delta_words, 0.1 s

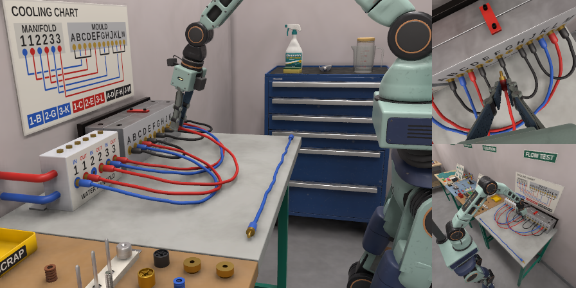R -127 291 1256, -29 94 16, 45 -1 90, 16. Base. Camera 398, -1 28 96, 100 3 0

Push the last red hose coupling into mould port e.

R left 29 down 19 near 4 ccw 8 close 16 B500500500
